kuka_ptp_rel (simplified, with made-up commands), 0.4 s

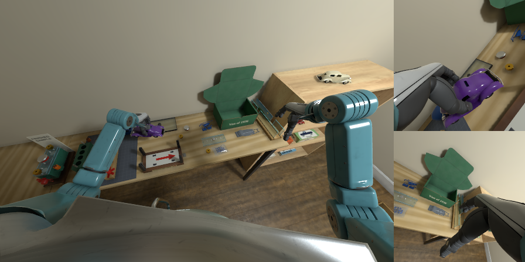R joints 26 26 -7 119 24 -100 19, 473 -276 1112, 0 0 -100, 100 0 0, 96, tips 15 -12 123, 21 106 124, 4 106 125. L joints 13 23 -4 98 15 -71 16, 493 336 957, 1 0 -100, -99 -15 -1, 44, tips 15 -13 124, 21 -72 125, 4 -71 125. Torso joints 463. Base. Head 8 53. Camera 100 10 1511, 60 8 -80, 14 -99 0

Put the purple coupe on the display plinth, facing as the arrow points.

L: PTP_REL {A1 -0.67, A2 5.99, A3 -1.86, A4 -0.35, A5 15.24, A6 3.57, A7 -15.16}
L: GRIP(29.1)
